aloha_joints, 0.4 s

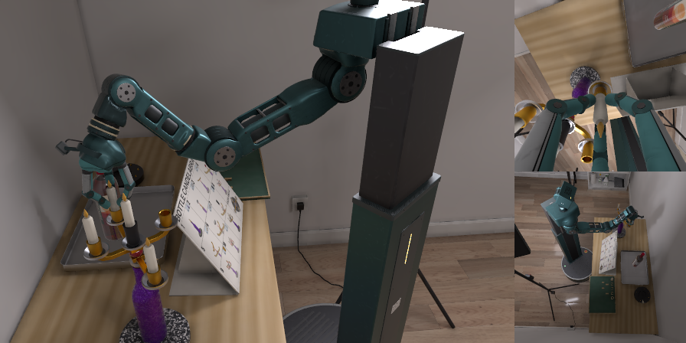R joints -67 62 78 17 -102 162, 278 543 359, 0 0 -100, 7 -100 0, 18, tips 0 -17 153, 15 9 153, -15 8 153. Torso joints 649. Base. Camera -511 856 901, 61 -59 -52, -70 -71 -2
[-1.167, 1.078, 1.359, 0.299, -1.784, 2.833, 0.12, 0.000, -0.017, 0.153, 0.015, 0.009, 0.153, -0.015, 0.008, 0.153, 0.649, 0.000, 0.000, 0.000]

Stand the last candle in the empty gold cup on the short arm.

[-1.169, 1.139, 1.339, 0.294, -1.821, 2.852, 0.21, 0.000, -0.024, 0.152, 0.021, 0.012, 0.153, -0.021, 0.012, 0.153, 0.649, 0.000, 0.000, 0.000]
